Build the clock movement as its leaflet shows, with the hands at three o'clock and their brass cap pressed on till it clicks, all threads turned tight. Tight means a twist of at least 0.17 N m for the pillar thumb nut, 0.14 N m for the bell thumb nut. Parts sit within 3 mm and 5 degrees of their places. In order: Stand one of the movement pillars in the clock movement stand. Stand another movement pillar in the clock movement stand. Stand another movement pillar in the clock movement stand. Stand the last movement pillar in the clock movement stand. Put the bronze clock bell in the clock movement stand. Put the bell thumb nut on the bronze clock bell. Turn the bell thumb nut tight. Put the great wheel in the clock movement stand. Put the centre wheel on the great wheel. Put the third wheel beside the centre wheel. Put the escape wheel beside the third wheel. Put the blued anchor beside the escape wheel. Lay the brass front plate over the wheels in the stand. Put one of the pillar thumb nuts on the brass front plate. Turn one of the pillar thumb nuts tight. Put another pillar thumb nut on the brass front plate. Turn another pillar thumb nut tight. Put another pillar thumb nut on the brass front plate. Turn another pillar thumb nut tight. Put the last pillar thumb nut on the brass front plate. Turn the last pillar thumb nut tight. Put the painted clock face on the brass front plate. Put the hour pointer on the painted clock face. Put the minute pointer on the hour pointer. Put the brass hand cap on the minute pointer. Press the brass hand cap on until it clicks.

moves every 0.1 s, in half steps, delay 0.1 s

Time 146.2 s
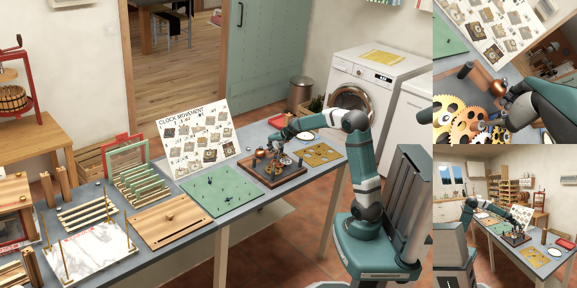C532 R582772677509599507438500579024t515528624i521566625m504567625e635677585

hold
hold
R502480501500502500500
R502460501499504502500
R507448505498508506500
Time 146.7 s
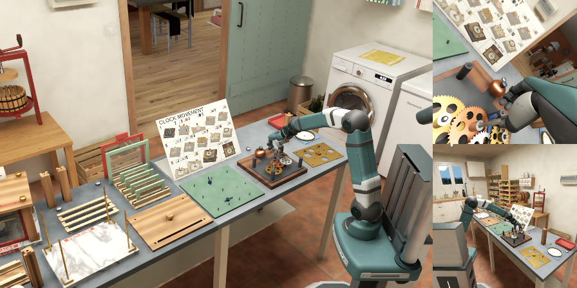C532 R582770677509599507439500579024t515527624i521566625m504567625e636677584

R512448507495514507500
R515448511492518508500
R517446511494520510500
R515454511494518508500
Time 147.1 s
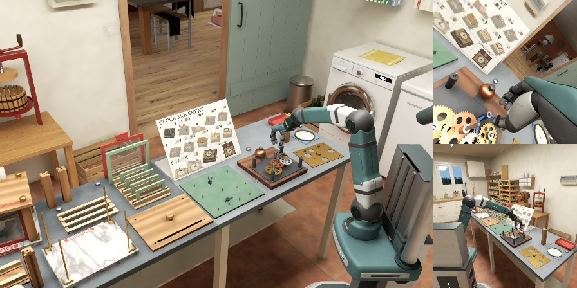C532 R584759678504600503447500585024t515527624i521566625m504567625e638676581

R512464507495514507500
R507480505498508504500
R504492502
hold
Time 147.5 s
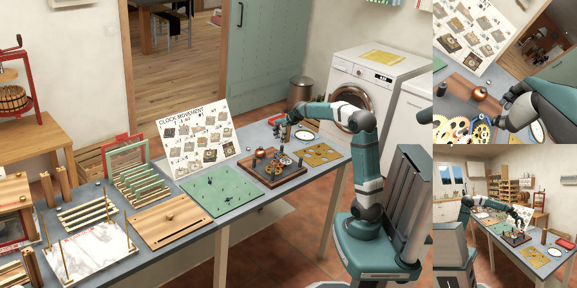C532 R586753679500600500455500589024t515527624i521566625m504567625e640675580

hold
B497500501
B489500504
B478500508
